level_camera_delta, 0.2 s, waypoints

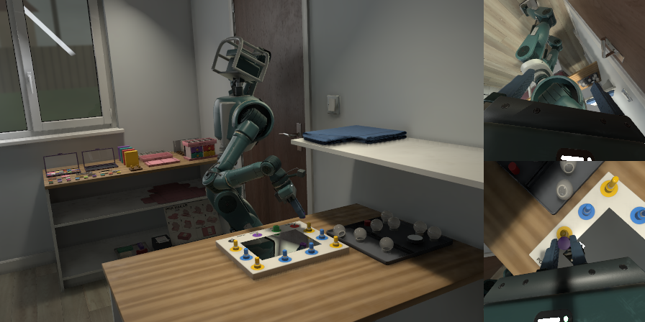R 186 525 1477, 49 87 -8, -15 -1 -99, 22. L -3 200 2411, 22 81 -54, 89 -40 -23, 110. Base. Camera 618, -1 21 98, 100 6 0

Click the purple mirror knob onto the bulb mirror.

R442504498501506500488 L500500500 B500500500
